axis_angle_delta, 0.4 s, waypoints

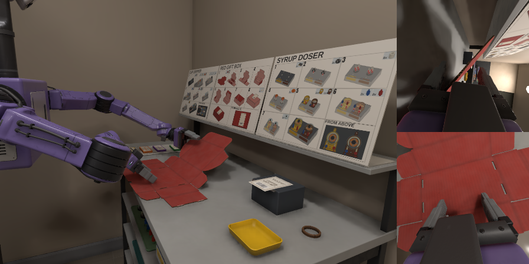R 479 -10 881, 72 4 -69, 5 -100 0, 85. L 723 111 958, 53 -81 -23, -4 -30 95, 76. Base. Camera 311 -922 1225, 37 91 -18, 93 -38 2

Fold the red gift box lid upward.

right position: 0.1 -0.1 -1.0; rotation: -0.01 1.00 0.04 1.3
left position: -5.8 -0.9 5.7; rotation: 0.41 -0.56 -0.72 20.1; gripper: 7.6
base: 0.0 0.0 0.0
